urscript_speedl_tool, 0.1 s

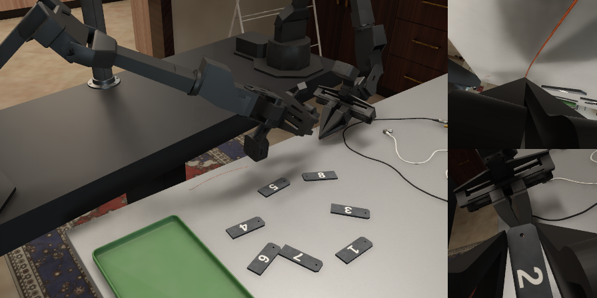R 184 435 808, 71 43 56, 59 7 -81, 24. L 224 509 849, -62 52 -59, 69 1 -72, 0. Camera 535, 0 54 84, 100 0 0

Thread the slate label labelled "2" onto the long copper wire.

speedl(in_tool([-0.004, 0.000, 0.009, 0.00, 0.00, 0.00]), a=5) # right
rq_move(201) # right
speedl(in_tool([0.000, 0.000, 0.000, 0.00, 0.00, 0.00]), a=5) # left
rq_move(255) # left
